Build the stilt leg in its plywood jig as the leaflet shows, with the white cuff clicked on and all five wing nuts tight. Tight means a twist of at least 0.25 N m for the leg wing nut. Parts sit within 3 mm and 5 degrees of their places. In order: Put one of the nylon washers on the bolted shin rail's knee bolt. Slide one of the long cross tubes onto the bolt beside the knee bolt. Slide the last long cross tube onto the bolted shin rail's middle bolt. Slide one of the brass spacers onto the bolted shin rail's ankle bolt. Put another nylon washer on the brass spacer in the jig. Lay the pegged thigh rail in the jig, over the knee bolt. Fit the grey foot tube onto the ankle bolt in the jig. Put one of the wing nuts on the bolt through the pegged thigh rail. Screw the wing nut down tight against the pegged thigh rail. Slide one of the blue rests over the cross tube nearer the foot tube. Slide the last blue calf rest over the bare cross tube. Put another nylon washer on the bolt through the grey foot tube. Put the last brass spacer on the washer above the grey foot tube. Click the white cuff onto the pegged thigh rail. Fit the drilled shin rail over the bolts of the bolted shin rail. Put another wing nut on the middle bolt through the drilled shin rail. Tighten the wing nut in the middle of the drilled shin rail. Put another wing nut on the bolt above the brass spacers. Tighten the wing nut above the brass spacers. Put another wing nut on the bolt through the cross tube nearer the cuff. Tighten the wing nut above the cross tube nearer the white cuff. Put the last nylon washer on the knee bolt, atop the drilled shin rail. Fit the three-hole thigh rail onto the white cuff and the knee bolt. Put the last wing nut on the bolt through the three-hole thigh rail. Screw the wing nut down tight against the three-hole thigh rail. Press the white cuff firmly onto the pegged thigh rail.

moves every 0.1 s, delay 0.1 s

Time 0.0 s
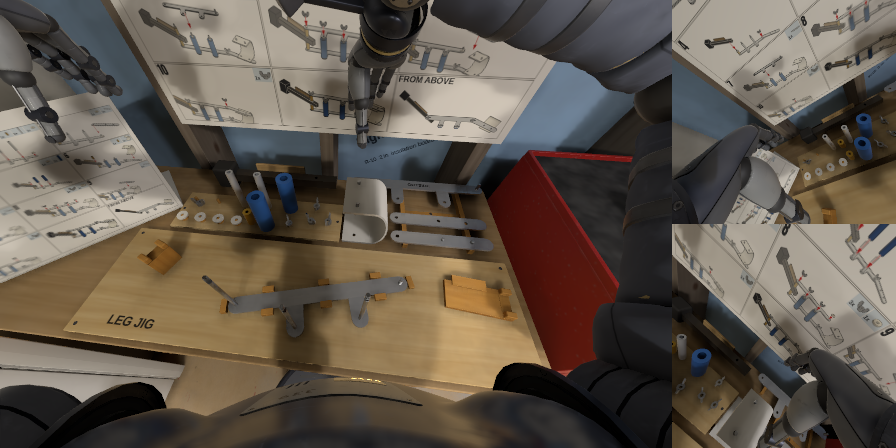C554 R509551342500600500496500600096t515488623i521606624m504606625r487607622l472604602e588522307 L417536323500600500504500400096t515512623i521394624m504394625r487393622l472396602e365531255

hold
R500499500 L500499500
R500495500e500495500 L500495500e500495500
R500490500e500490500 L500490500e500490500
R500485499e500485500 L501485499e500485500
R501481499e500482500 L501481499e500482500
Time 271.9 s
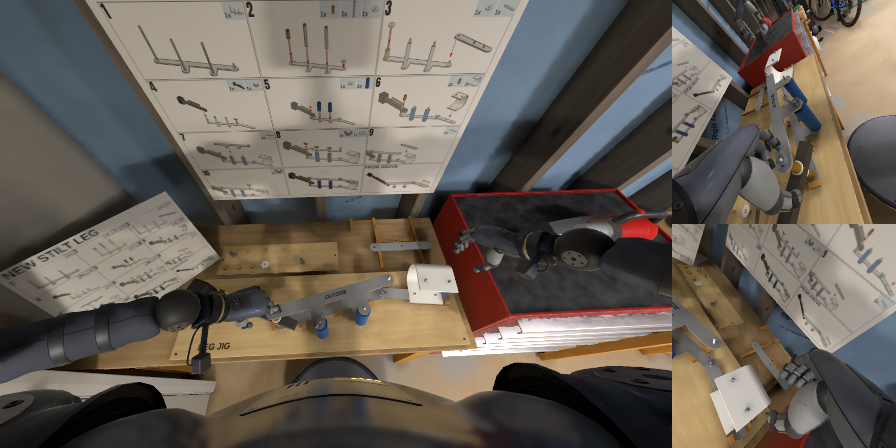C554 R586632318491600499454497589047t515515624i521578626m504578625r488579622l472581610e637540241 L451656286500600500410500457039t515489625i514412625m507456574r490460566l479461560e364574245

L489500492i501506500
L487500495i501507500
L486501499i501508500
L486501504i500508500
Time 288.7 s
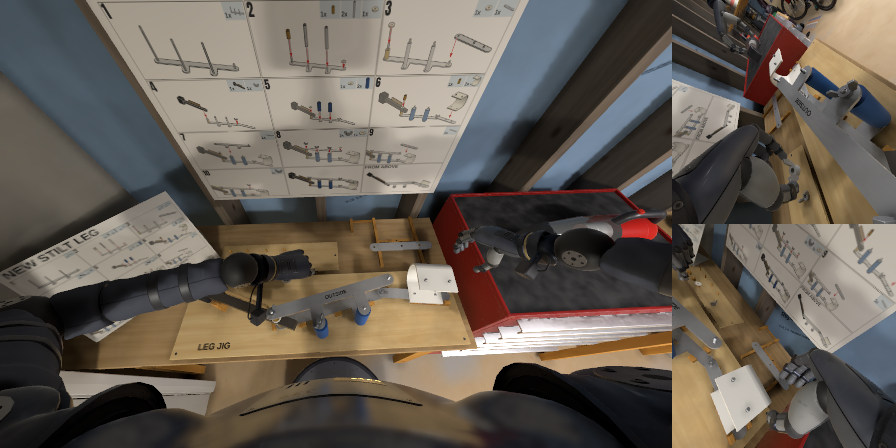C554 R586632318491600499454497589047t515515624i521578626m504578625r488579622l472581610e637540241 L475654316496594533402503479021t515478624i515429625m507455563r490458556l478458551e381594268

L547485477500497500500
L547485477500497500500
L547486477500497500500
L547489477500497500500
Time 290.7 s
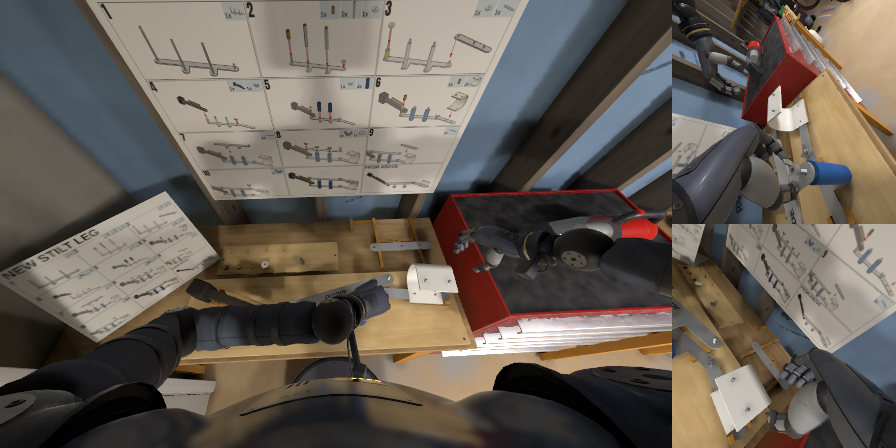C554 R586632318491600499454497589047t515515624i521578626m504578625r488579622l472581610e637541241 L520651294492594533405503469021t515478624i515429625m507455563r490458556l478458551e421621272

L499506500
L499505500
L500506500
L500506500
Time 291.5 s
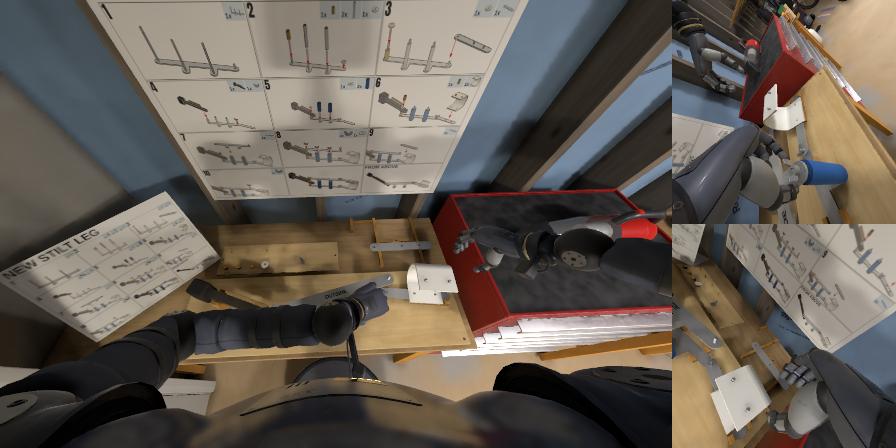C554 R586632318491600499454497589047t515515624i521578626m504578625r488579622l472581610e637541241 L520655294492594533405503469021t515478624i515429625m507455563r490458556l478458551e421622270

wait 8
L500500500
hold
hold
hold
hold
L500500500
hold
hold
hold
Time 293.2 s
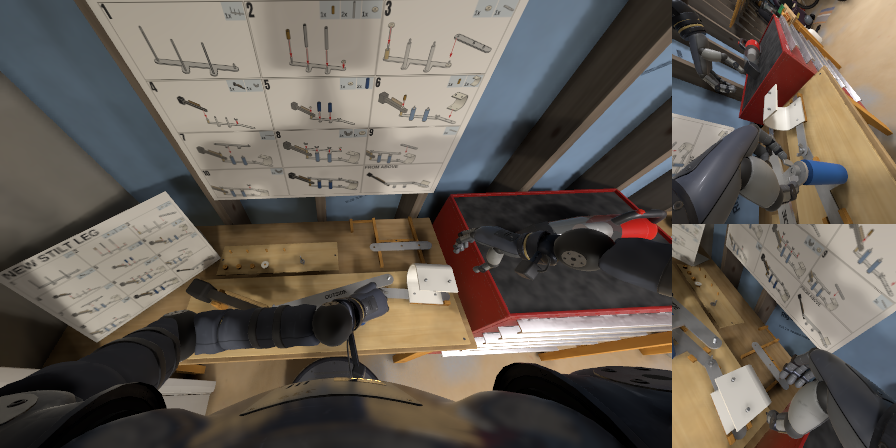C554 R586632318491600499454497589047t515515624i521578626m504578625r488579622l472581610e637541241 L519654294492594533405503469022t515479624i515428625m507455563r490458556l478458551e421622270

Lt501493499i501506499
Lt500499500i500501500
Lt500501500i500499500
Lt500503500i500498500
Lt500503500i500497500
Lt500506500i500494500m500501502r500501501l500501501
Lt500508500i500492500m500501505r500503503
Lt500506500i500493500m500502507r500501506l500501504
Lm500501507r500500505l501503505
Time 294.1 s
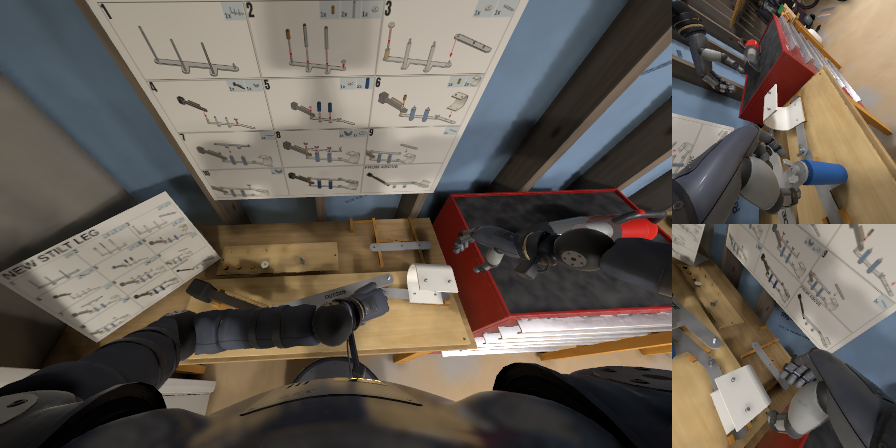C554 R586632318491600499454497589047t515515624i521578626m504578625r488579622l472581610e637540241 L519654293492594533405503469032t515486624i515422625m507456565r490459557l478459551e421622270

Lm500500506r500501504l501501506
Lr500500502
Lr500500502l500500503
L498501502499498500500m500500501r500500502
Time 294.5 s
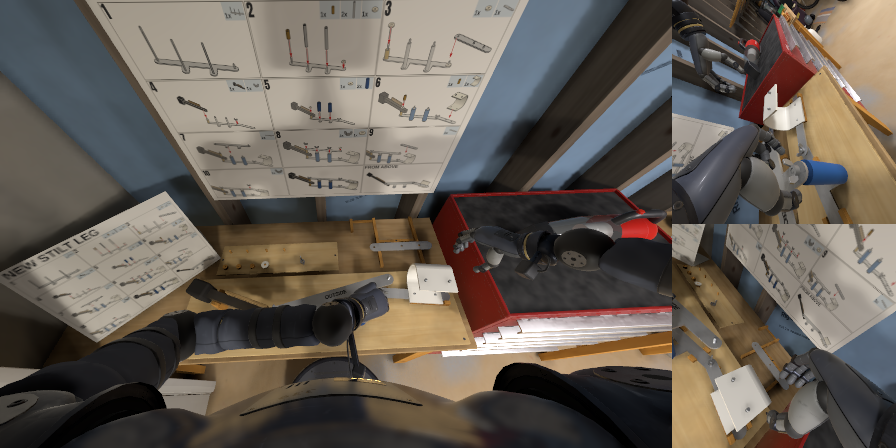C554 R586632318491600499454497589047t515515624i521578626m504578625r488579622l472581610e637540241 L519654294492594533405503469036t515489624i515418625m507457573r490460563l479461558e421622270

L494502505496491499500r500500502
L490503506493486498500
L488502503492485497500
L490501497492484496500
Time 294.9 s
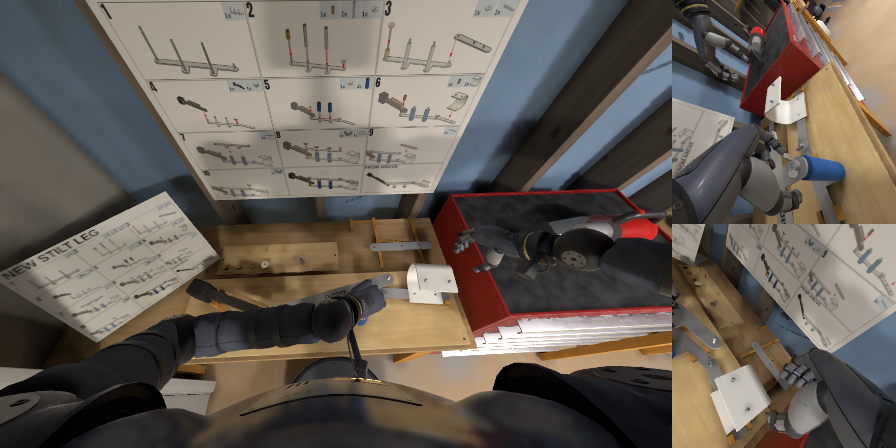C554 R586632318491600499454497589047t515515624i521578626m504578625r488579622l472581610e637540241 L517655295490596527409502458036t515489624i515418625m507457574r490460565l478461559e420623268

L498500489492484496500
L506500484492484496500
L508499483493484495500
L506499483493485494500
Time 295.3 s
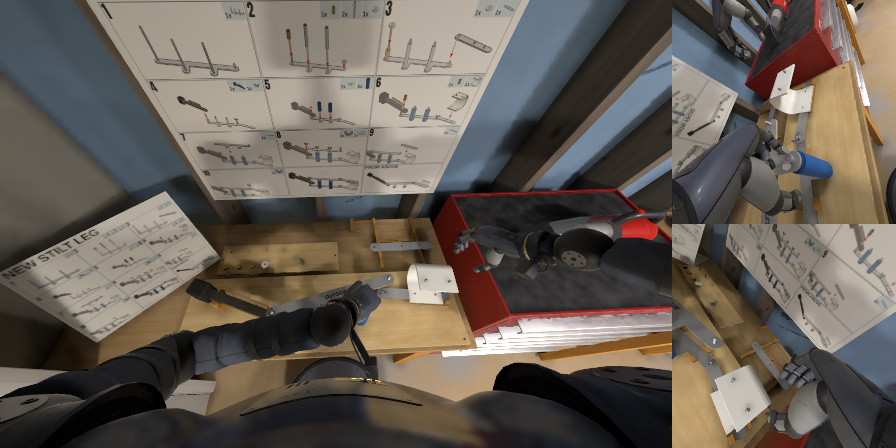C554 R586632318491600499454497589047t515515624i521578626m504578625r488579622l472581610e637540241 L516656291492599512422501437037t515489624i514418625m507457574r490460566l478461559e423626260

L502500483493485494500
L497500484495487495500i502503501e501505481
L492500487497492497500
L489500492498496499500i502507501
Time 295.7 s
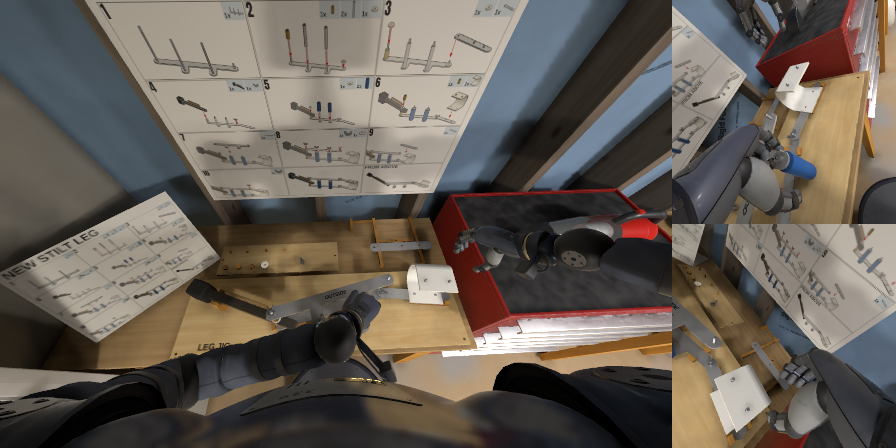C554 R586632317491600498454497589047t515515624i521578626m504578625r488579622l472581610e636540241 L517656284499600501439500421039t515489624i514413625m507457574r490460566l478461559e425630251

L487500497i501508500
L486501501500500500500i500509500
L487501505
L489501509i499505499
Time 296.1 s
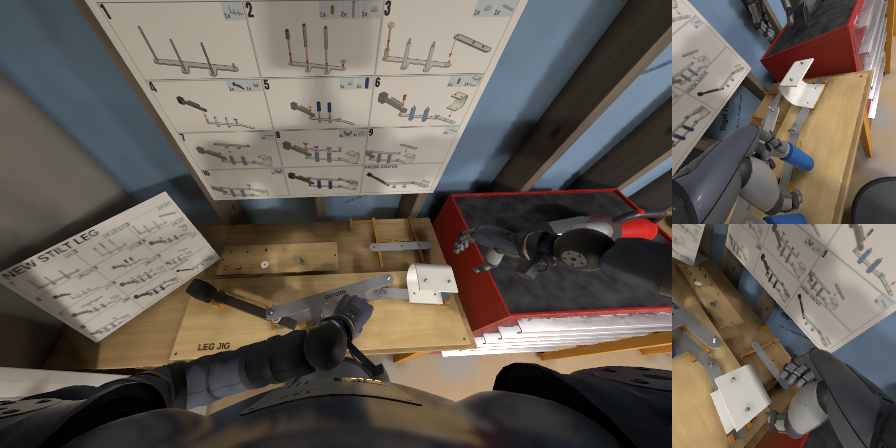C554 R585632318491600499454497589047t515515624i521578626m504578625r488579622l472581610e636540241 L512655283500600500442500419037t515489624i517417626m507457574r490460566l478461559e421629248

L492500513i498503499
L496500515i498500499
L501500515i498498500
L505500513i498496500
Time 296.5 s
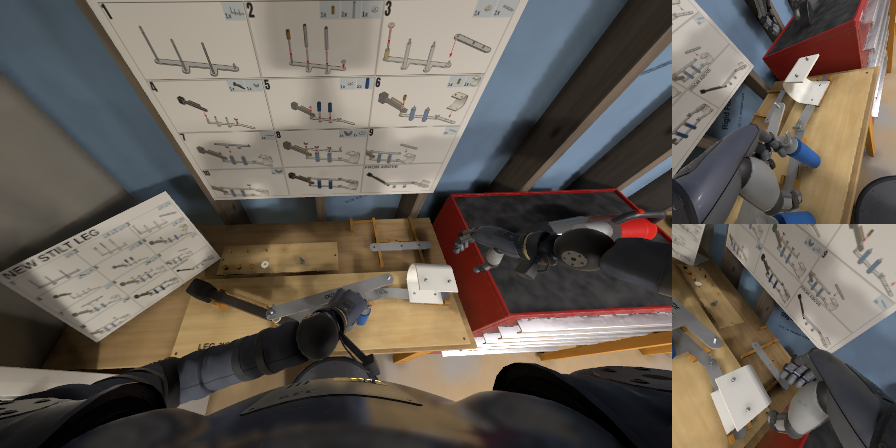C554 R586632318491600499454497589047t515515624i521578626m504578625r488579622l472581610e637540241 L509656287500600500441500419033t515489624i516424625m507457574r490460566l478461559e418628251

L509501511i498494501
L511501508i499492501
L513501504i499491500
L514500499i500492500
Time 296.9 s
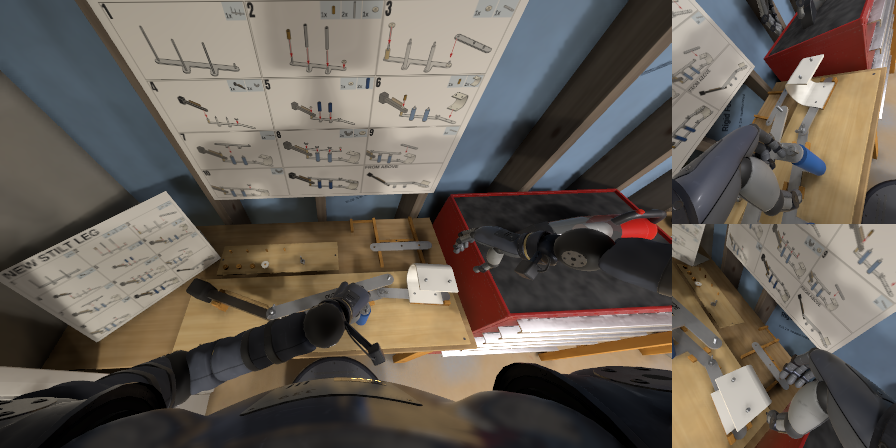C554 R586632318491600499454497589047t515515624i521578626m504578625r488579622l472581610e637540241 L513656291500600500442500419034t515489624i514423625m507457574r490460566l478461559e422629253

L514500495i501493500
L511500491e508501501
L508499487
L503499486i502500500
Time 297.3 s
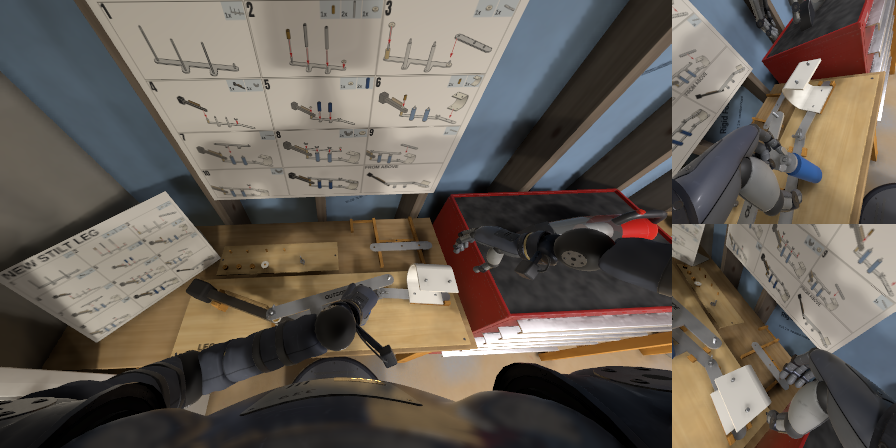C554 R586632318491600499454497589047t515515624i521578626m504578625r488579622l472581610e637540241 L517656289500600500442500419038t515489624i513414625m507457574r490460566l478461559e427630253

L499500486i502502500
L495500487i502504500
L492500489i502507500
L489500492i502509500
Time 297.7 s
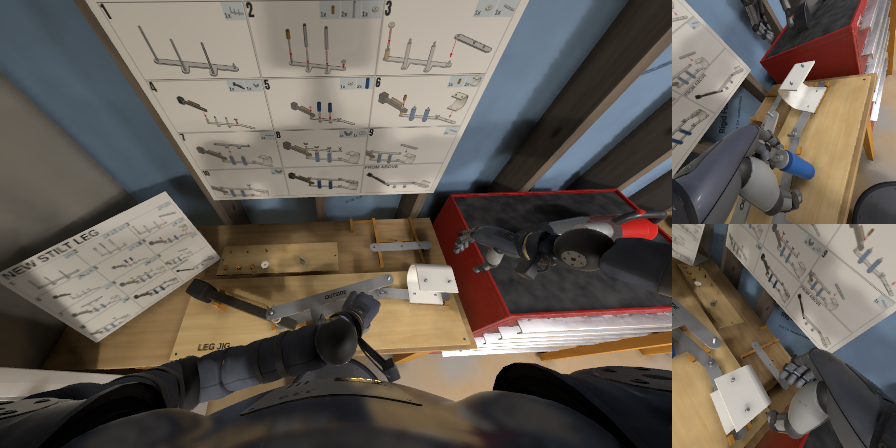C554 R586632317491600499454497589047t515515624i521578626m504578625r488579622l472581610e637540241 L517656284500600500442500419040t515489624i515410625m507457574r490460566l478461559e426630250

L487500496i501510500
L486501500i500510500
L486501505i499509500
L488501509i499507500
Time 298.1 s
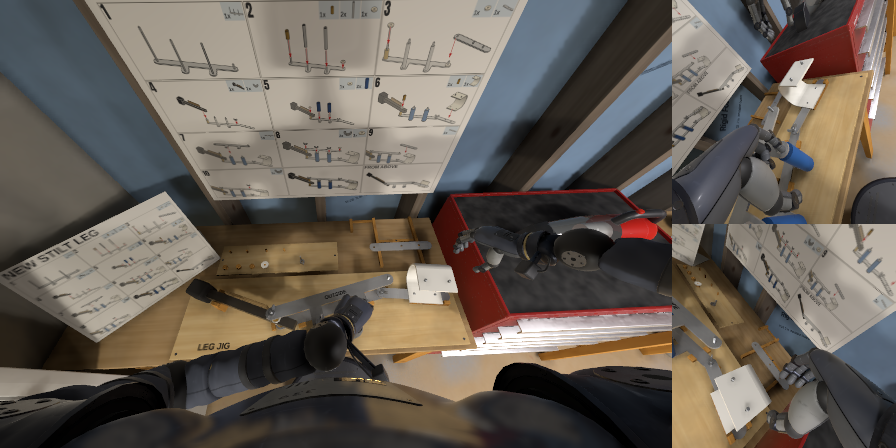C554 R586632318491600499454497589047t515515624i521578626m504578625r488579622l472581610e636541241 L512656283500600500441500419037t515489624i517417625m507457574r490460566l478461559e420629249

L492500513i498504500
L497500514i498500500
L501500515i498497500
L505500514i498495500
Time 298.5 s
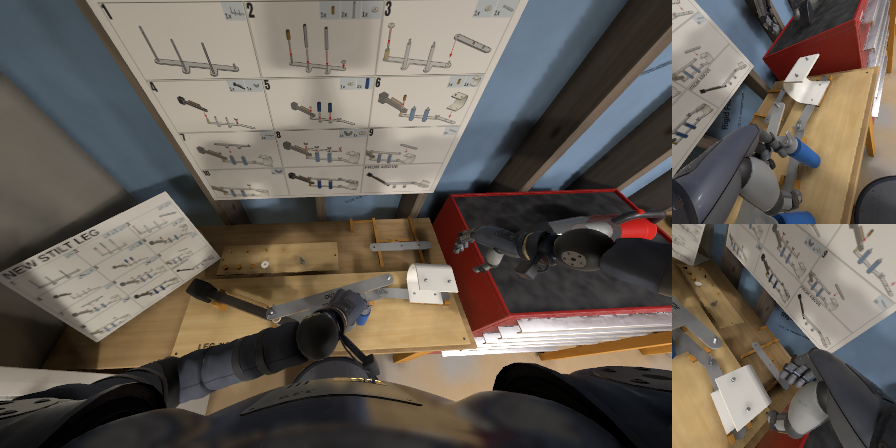C554 R586632318491600499454497589047t515515624i521578626m504578625r488579622l472581610e637541241 L509656287500600500441500419033t515489624i516425625m507457574r490460566l478461559e418628251

L509501511i498494501
L509501508i499492501
L506500505i499491500
Li500492500
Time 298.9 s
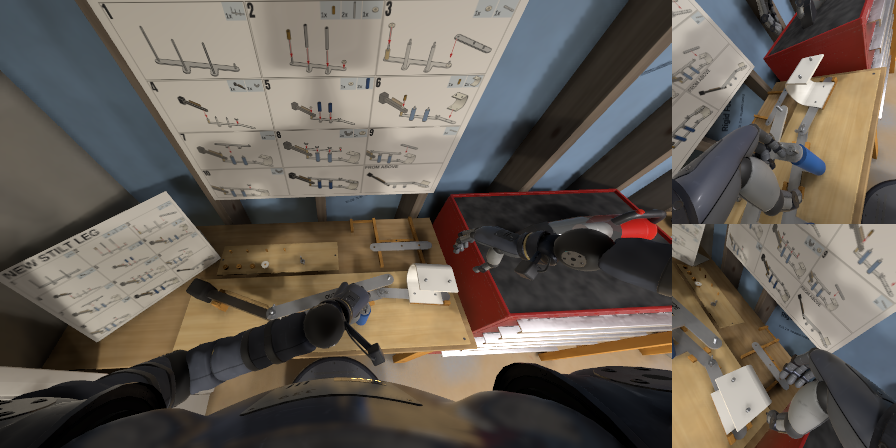C554 R586632318491600499454497589047t515515624i521578626m504578625r488579622l472581610e637541241 L512656291500600500442500419034t515489624i514423626m507457574r490460566l478461559e422628253

Li501493500
Li501495500
hold
Li501497499
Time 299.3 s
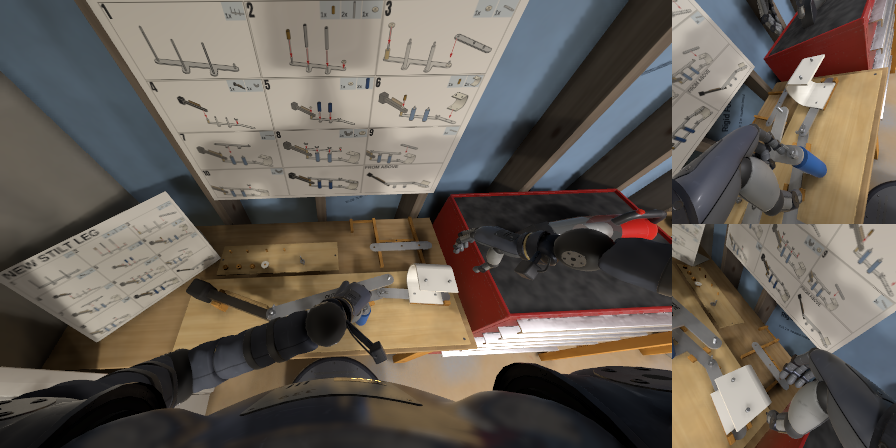C554 R586632318491600499454497589047t515515624i521578626m504578625r488579622l472581610e637541241 L513656291500600500442500419037t515489624i514417626m507457574r490460566l478461559e422628254

L506500500
L511500499i501498500
L513500495i501498500
L511500492i501499500e508502501
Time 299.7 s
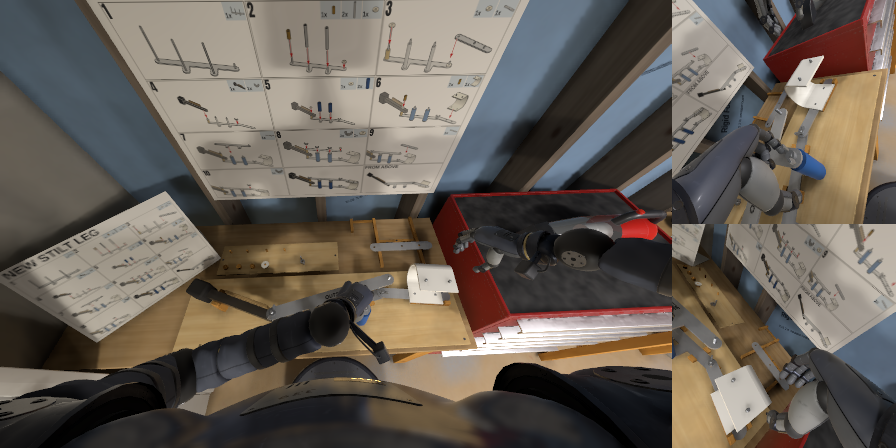C554 R586632318491600499454497589047t515515624i521578626m504578625r488579622l472581610e637541241 L515656291500600500442500419038t515489624i515416625m507457574r490460566l478461559e425629254

L508500489
L504500487i501501500
L500500485i501503500
L496500485i502504501
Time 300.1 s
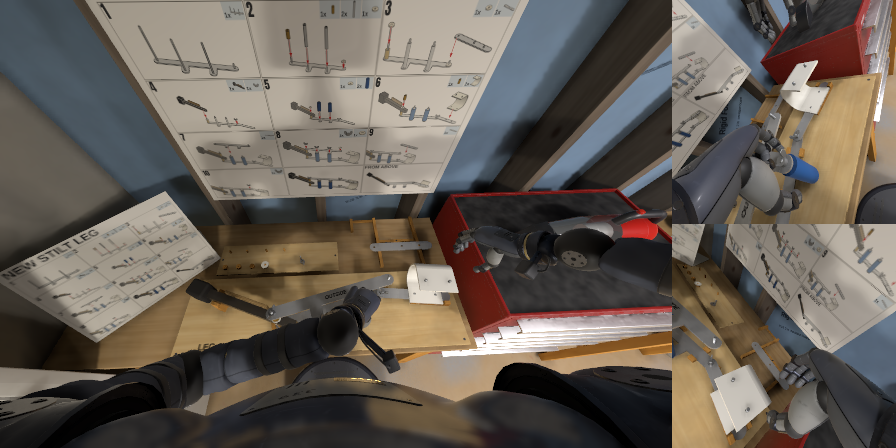C554 R586632317491600498454497589047t515515624i521578626m504578625r488579622l472581610e637540241 L518656287500600500442500419039t515489624i514413625m507457574r490460566l478461559e427630252

L492501488i502505501
L489501491i501507501
L487501495i500508500
L485501499i500509500
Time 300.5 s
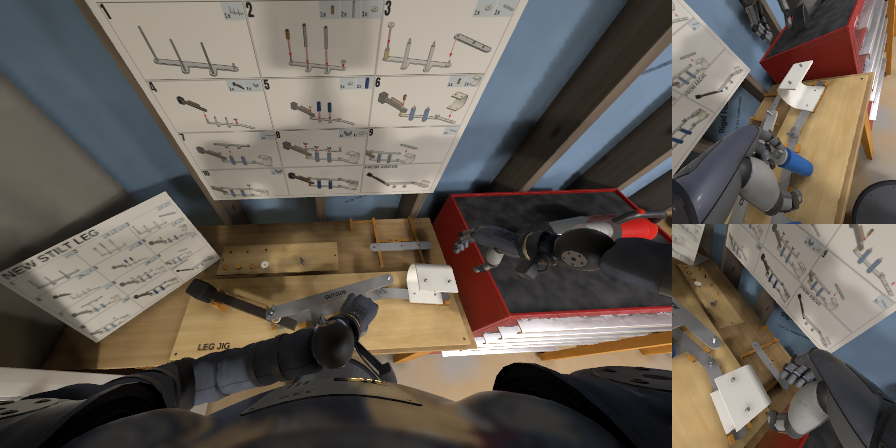C554 R586632318491600499454497589047t515515624i521578626m504578625r488579622l472581610e636540241 L515656283500600500441500419039t515489624i516412626m507457574r490460566l478461559e424630250

L485501503i500509500
L487501507
L490501511i499504499
L494500514
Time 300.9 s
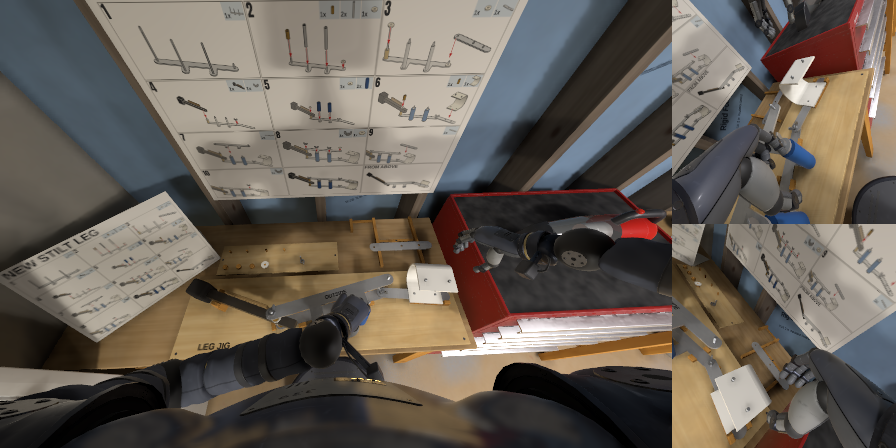C554 R586632318491600499454497589047t515515624i521578626m504578625r488579622l472581610e637540241 L511656284500600500441500419035t515489624i517421626m507457574r490460566l478461559e419628249

L498500515i498499500
L503501514i498496500
L507501512i498494500
L509501510i498492500
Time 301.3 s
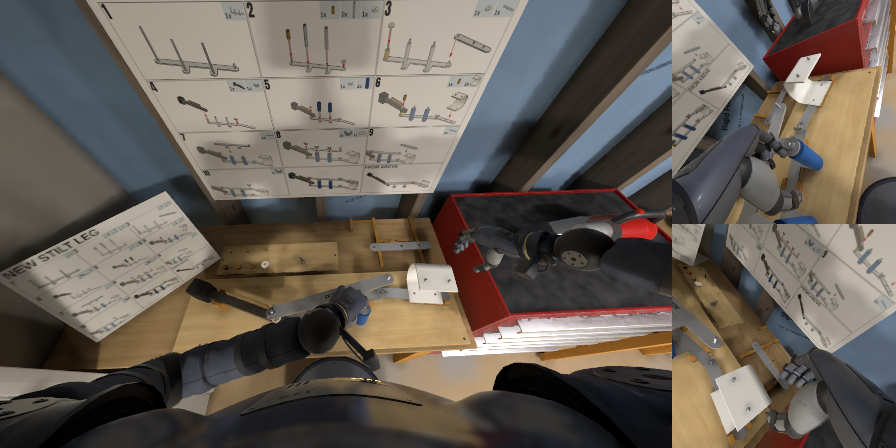C554 R586632318491600499454497589047t515515624i521578626m504578625r488579622l472581610e637540241 L510656289500600500441500419032t515489624i516425625m507457574r490460566l478461559e419628252

L512501506i498490500e511501508
L514500502i499489500
L513500497i500491500
L511500492i501494500
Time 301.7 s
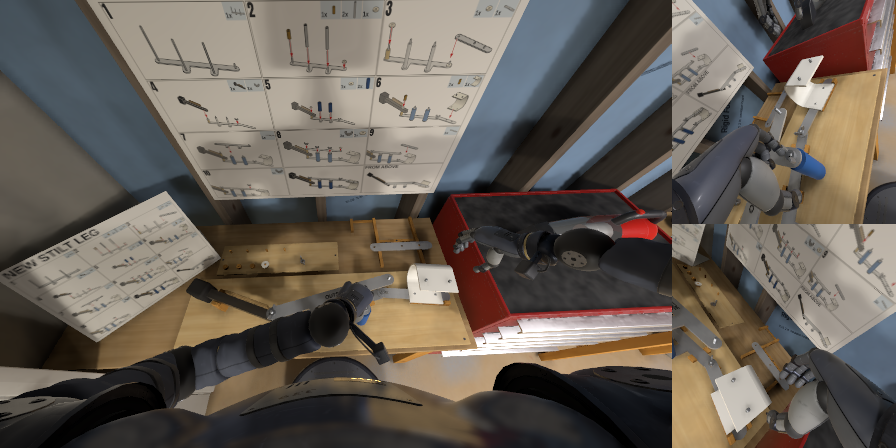C554 R586632318491600499454497589047t515515624i521578626m504578625r488579622l472581610e637540241 L515656291500600500441500419036t515489624i513419625m507457574r490460566l478461559e424628255

L508500488i502497501
L505500486i502500501
L500500486i502502501
L496501486i502504500
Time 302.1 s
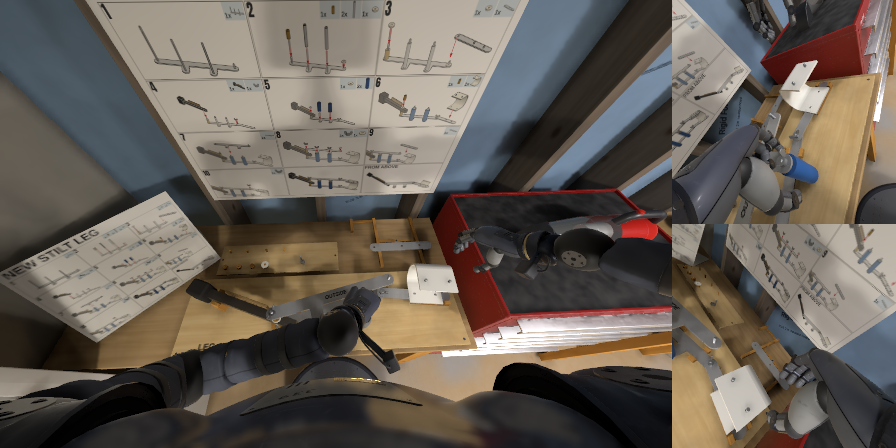C554 R586632318491600499454497589047t515515624i521578626m504578625r488579622l472581610e637540241 L518656287500600500442500419040t515489624i513411625m507457574r490460566l478461559e427630253

L492501488i502506500
L489501490i502508500
L486500495i502509500
L485500499i501510500
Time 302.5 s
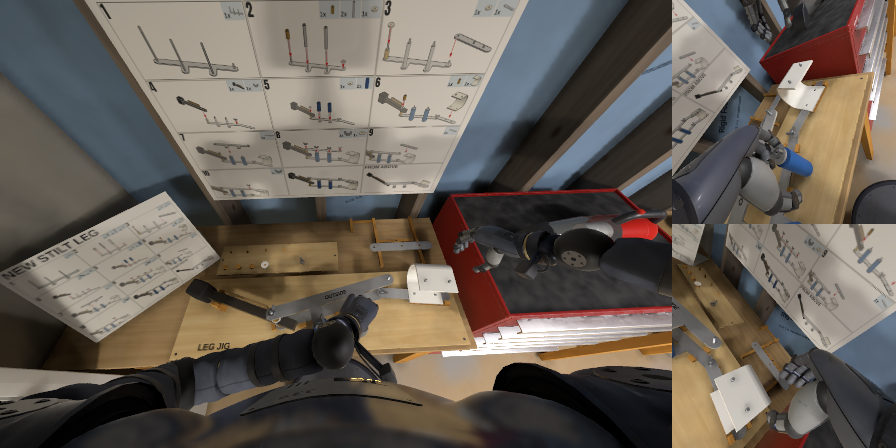C554 R586632317491600499454497589047t515515624i521578626m504578625r488579622l472581610e636540241 L515656283500600500441500419040t515489624i515411625m507457574r490460566l478461559e424630249

L486501503i500510500
L487501508
L490501512
L494501514i498502500
